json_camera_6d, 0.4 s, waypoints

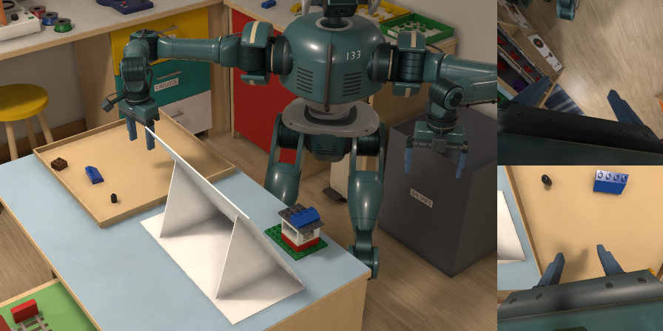R -284 -67 1848, 1 83 56, -74 -37 56, 61. L 448 10 1693, 0 83 55, 98 10 -15, 110. Base. Camera 1079, 0 -83 -55
{"right": {"position": [-0.284, -0.067, 1.848], "rotation": [-0.674, 0.418, -0.609, -0.739, -0.369, 0.563], "gripper": 0.061}, "left": {"position": [0.448, 0.010, 1.693], "rotation": [0.180, -0.545, 0.819, 0.984, 0.097, -0.152], "gripper": 0.110}, "base": [0.000, 0.000, 0.000]}

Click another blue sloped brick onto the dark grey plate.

{"right": {"position": [-0.420, -0.028, 1.851], "rotation": [-0.882, 0.268, -0.387, -0.471, -0.484, 0.738], "gripper": 0.061}, "left": {"position": [0.448, 0.010, 1.693], "rotation": [0.180, -0.545, 0.818, 0.984, 0.097, -0.152], "gripper": 0.110}, "base": [0.000, 0.000, 0.000]}
